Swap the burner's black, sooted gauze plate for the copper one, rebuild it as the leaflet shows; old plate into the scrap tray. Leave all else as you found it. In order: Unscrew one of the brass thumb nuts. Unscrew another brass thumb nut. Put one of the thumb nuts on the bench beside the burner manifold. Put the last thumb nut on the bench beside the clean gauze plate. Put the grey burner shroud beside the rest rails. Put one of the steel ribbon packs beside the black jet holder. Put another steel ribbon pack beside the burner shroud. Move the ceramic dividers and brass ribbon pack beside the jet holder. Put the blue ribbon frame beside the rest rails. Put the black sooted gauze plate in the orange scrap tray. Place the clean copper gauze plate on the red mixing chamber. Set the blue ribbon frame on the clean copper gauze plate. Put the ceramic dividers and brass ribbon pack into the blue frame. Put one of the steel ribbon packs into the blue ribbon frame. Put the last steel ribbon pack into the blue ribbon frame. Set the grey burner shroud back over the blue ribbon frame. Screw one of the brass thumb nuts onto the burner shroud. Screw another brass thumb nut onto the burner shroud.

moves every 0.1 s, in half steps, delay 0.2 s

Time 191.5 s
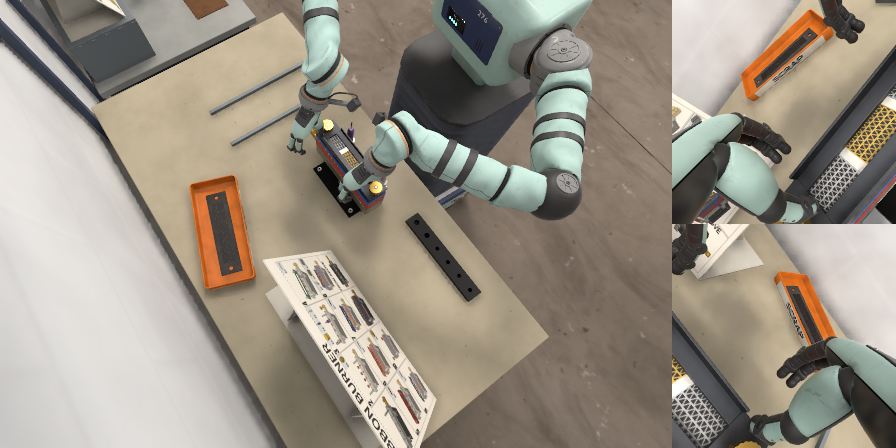C572 R486700366516598514428521434044t516513604i518570605m503571605e496632449 L517700335518598510588479543049t514491604i518429606m503429605e601654313

R514498526t499497500 L518494486502516510500t498499500i500507500m500505500
R524500520 L516492500498514518500t498499500i500509500
R528498510 L514492508498512518500i500505500m500505500
R532496500t501497500 L514492510498512516500i500504500m500505500
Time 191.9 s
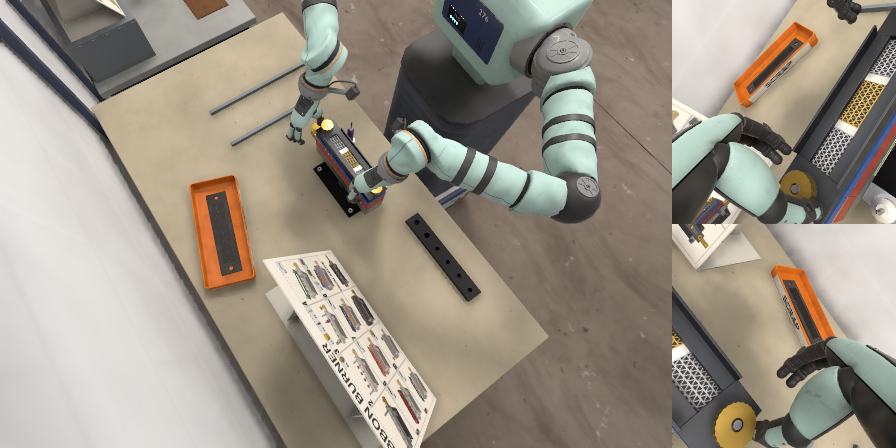C572 R488700372515598514428521434048t512510604i518570605m503571605e494629454 L522699333514599509593484532048t514494604i518433606m503433605e610656311

R530496486t503498500 L514492508498510514500t500495500i500504499m500501500
R522496476 L512494506500508512500t500490500i500507499m500501500
R510496470t506502501 L508494504500506510500t500490499i500508498m500501499
R496496468t508506501 L506496500500506506500t500490499i500505499m500504499
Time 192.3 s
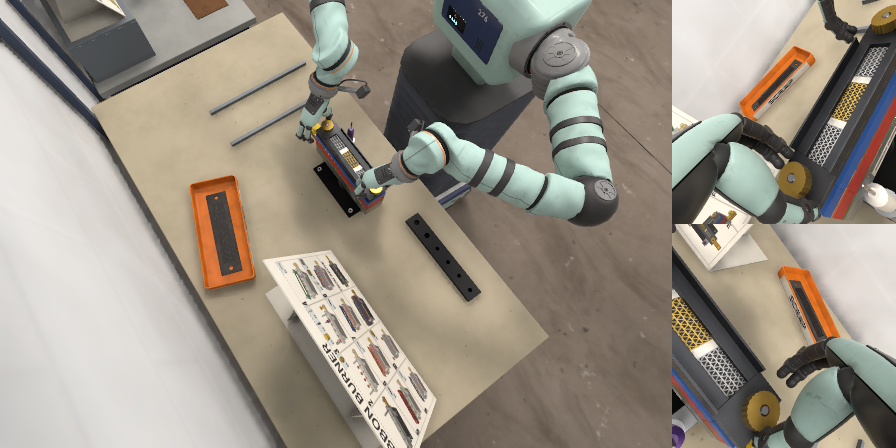C572 R493700371515598514428521434055t508503604i518570605m503571605e496629451 L524698334503600507597496524041t513491604i518439605m503437605e616656311

R482498472t506509501 L502498500500516504500t499499500i500496500m500502500
R472498482t502511500 L498498502500530500500t500495500i499503500
R468498498t498510500 L498496502500536500500t501483496i499512497m500504499
R470496512t497505500 L500496506500534500500t500500501i500498500m500500501
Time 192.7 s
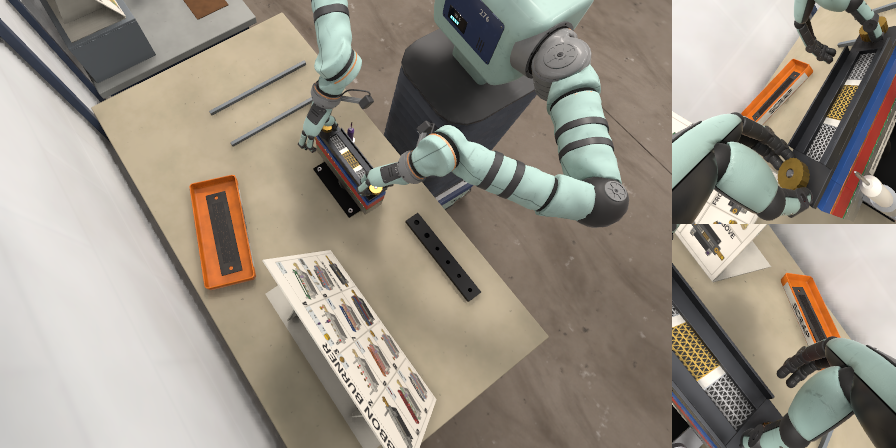C572 R492700365516598514428521434053t518505605i518570605m503571605e498632446 L525698334499600507599500514030t513482604i518441605m503439605e619657311

R478494524t497499500 L502496506500520500500t499503501i500495501m500499501
R488496528t497497500 Lt499504501i500495501
R494498520
Rt499498500 Lt500501500i501500500
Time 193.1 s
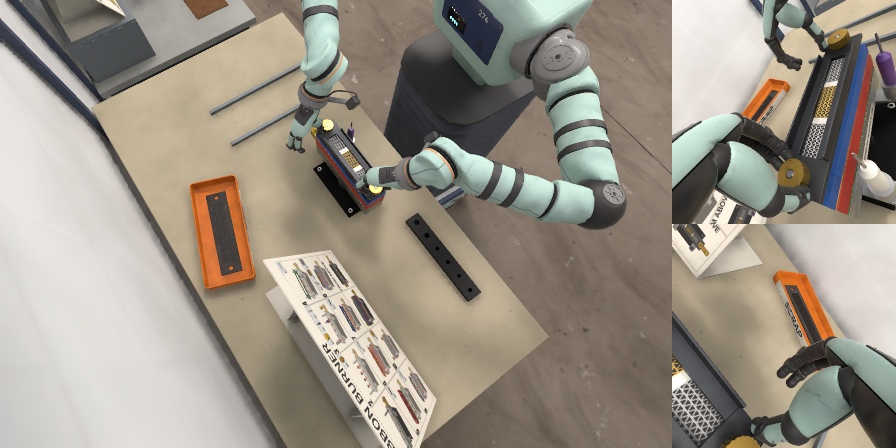C572 R486699367516598514428521434047t514511605i518570605m503571605e495632450 L525698334500600507600500495029t513481605i517440605m503440605e619658311

Li500501500
hold
R502496504
R506496516
